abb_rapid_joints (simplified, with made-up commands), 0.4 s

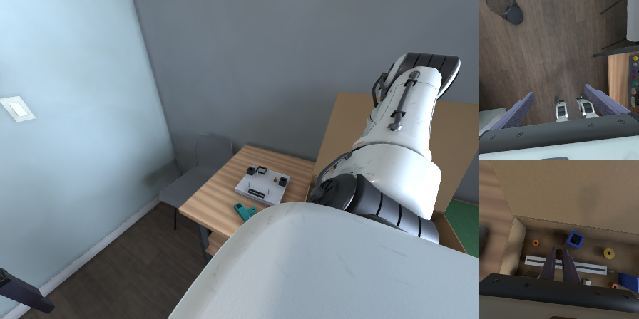R joints 23 118 -110 98 5 -7 -16, 2 -739 26, 0 -41 -91, -100 -2 0, 15. L joints 85 25 -79 92 -94 99 -115, 479 95 192, 0 0 -100, 0 -100 0, 128. Torso joints 404. Base. Head -60 34. Camera 114 -77 591, 41 -72 -57, -87 -50 0
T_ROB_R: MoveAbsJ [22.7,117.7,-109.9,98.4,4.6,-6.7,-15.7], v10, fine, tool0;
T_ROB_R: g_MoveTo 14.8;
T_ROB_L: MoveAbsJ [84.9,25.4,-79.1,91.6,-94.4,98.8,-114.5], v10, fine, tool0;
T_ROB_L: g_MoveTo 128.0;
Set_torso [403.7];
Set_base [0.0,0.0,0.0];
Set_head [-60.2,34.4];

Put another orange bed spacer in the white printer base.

T_ROB_R: MoveAbsJ [15.4,125.2,-103.5,102.6,5.2,-2.2,-16.3], v150, fine, tool0;
T_ROB_R: g_MoveTo 7.0;
Set_base [-0.2,0.0,0.0];
Set_head [-60.1,34.4];
